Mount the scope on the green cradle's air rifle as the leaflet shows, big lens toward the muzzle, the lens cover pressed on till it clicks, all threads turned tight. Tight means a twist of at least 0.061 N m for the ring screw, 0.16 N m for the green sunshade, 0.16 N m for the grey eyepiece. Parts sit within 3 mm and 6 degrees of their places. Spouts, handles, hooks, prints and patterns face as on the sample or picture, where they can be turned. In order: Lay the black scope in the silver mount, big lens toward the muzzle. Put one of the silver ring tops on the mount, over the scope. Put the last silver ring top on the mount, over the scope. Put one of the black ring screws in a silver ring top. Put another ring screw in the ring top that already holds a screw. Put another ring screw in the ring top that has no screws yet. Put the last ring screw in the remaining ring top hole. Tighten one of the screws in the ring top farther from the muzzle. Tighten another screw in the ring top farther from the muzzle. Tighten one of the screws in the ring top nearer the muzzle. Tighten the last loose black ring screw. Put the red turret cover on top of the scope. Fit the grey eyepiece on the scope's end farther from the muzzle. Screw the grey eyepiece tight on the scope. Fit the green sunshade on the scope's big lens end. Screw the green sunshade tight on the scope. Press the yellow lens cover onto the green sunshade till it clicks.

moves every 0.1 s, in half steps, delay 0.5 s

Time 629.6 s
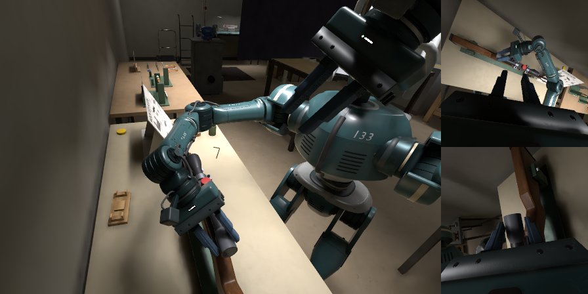C533 R514606314568566467427562472042e490577405 L530533316450586509454465582030e616529291

R494502499473500580500
R494500499469498584500
R494500499470498586500
R494500499472498586500
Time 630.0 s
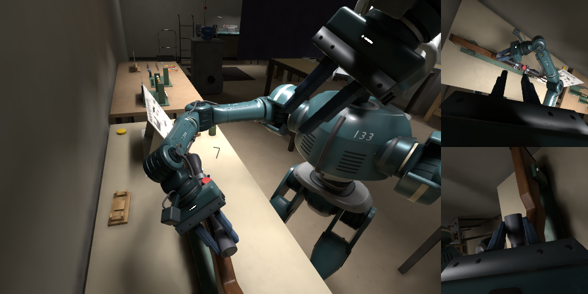C533 R514606314557573464418549470036e489573409 L530533316450586509454465582030e616529291

R496496499471498584500
R496496499474498573500
R498496500478498564500
R500496500483498547500
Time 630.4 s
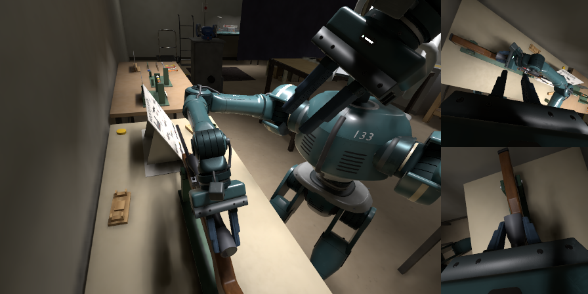C533 R513607313509584446407488466036e488562416 L531533316450586509454465582030e616529291

R502496500489498532500
R500498500495500517500
R500500500
hold
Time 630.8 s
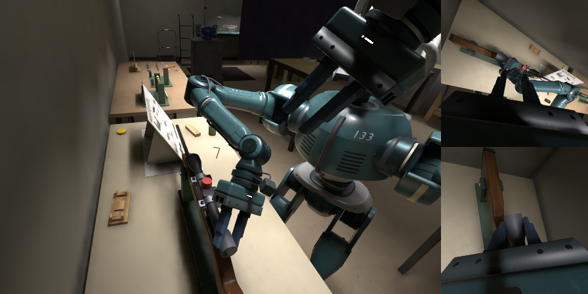C533 R512606313466563430430433474036e490558412 L530533316450586509454465582030e616529291

hold
R500500500500500502513
hold
hold
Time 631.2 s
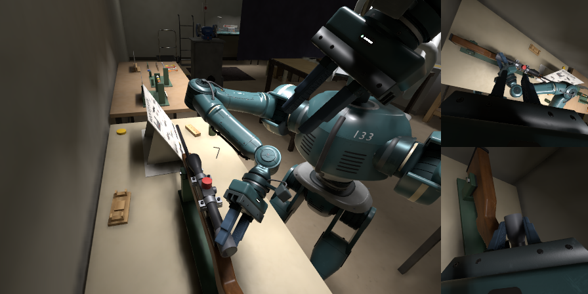C533 R512605313455550426445419479035e490559410 L530533316450586509454465582030e616529291

hold
hold
hold
R500502500503500491494
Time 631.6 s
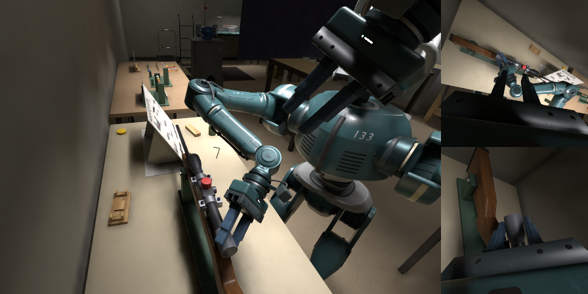C533 R513605313455550426445419479048e490559410 L530533316450586509454465582030e616529291

R500502500507500481500
R498502500515500465500e497486521
R500502502520500450500
R504502501523500433500
R504502501526500423500
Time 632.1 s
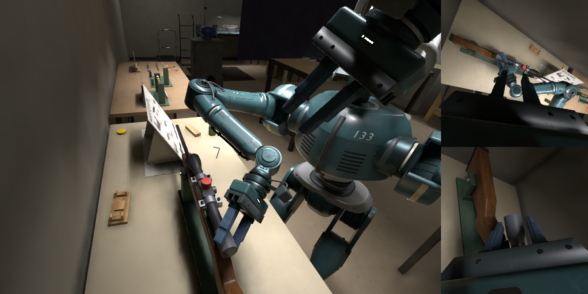C533 R513606313456551426443421478048e490559410 L531533316450586509454465582030e616529291

R504502501528500414500e489548506
R508500501530500412500
R509502503530498414500
R509498503529498418500
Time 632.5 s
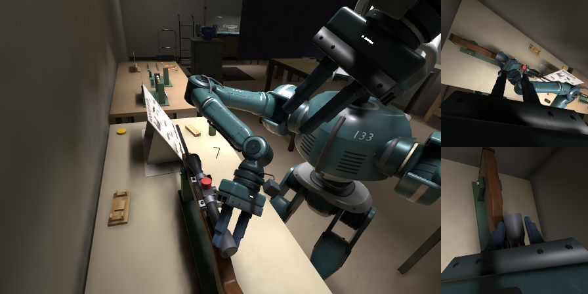C533 R513606313479574436419450469042e489558415 L531533316449586509454465582030e616529291

R507498503524500427500
R504498501520500440500
R502500500514500459500
R502500500509500478460
